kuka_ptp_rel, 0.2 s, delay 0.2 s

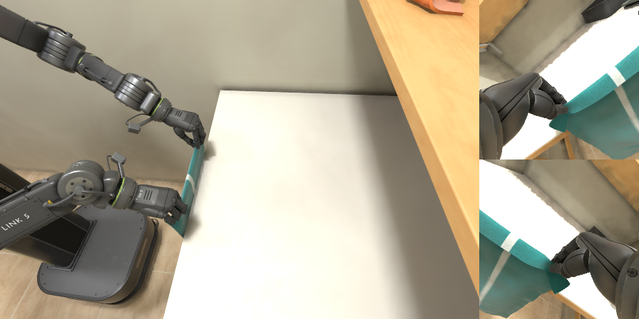R joints 28 8 -44 77 -7 -54 50, 597 -27 878, 21 8 -98, 98 2 21, 0, tips 14 32 105, 18 44 106, 4 45 106, -11 38 103, -23 40 92. L joints 24 26 -38 86 8 -47 42, 596 166 877, 21 -8 -97, -98 2 -21, 0, tips 12 -31 105, 17 -43 106, 4 -44 106, -11 -38 102, -23 -40 92. Torso joints 841. Base. Camera 794 -236 1390, -11 57 -81, 99 12 -5

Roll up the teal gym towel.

R: GRIP(0.0)
SET_base({forward 44.0, left 1.6, turn_left 0.00})
